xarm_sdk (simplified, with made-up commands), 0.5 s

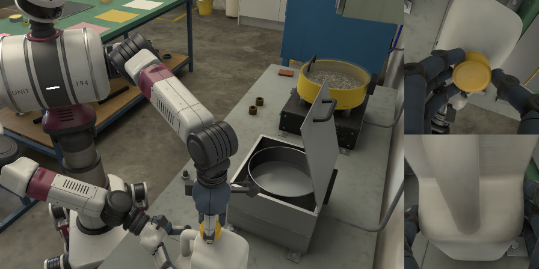R 632 281 118, 59 69 -41, 76 -65 0, 111, tips 0 -66 145, 23 64 146, 0 63 146, -23 61 147. L 667 321 278, 0 0 -100, 92 -39 0, 42, tips 0 30 144, 23 -16 147, 0 -29 147, -23 -19 147. Camera 1118 168 892, -77 23 -60, 29 96 -1
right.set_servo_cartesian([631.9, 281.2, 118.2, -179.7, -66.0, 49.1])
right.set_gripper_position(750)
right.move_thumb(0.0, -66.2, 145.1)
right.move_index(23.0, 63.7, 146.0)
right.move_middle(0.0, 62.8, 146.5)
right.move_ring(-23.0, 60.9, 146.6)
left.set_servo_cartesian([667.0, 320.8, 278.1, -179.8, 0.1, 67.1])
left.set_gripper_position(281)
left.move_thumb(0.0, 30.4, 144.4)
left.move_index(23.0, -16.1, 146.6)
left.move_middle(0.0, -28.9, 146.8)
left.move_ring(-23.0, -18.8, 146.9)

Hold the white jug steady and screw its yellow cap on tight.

right.set_servo_cartesian([631.9, 281.4, 118.3, -179.7, -66.1, 49.2])
right.set_gripper_position(649)
right.move_thumb(0.0, -49.6, 147.6)
right.move_index(23.0, 54.5, 148.0)
right.move_middle(0.0, 53.6, 147.8)
right.move_ring(-23.0, 51.1, 147.9)
left.set_servo_cartesian([667.4, 320.4, 275.6, -179.8, 0.1, 66.9])
left.set_gripper_position(181)
left.move_thumb(0.0, 7.6, 137.5)
left.move_index(23.0, -4.7, 142.6)
left.move_middle(0.0, -16.8, 144.4)
left.move_ring(-23.0, -3.6, 141.8)
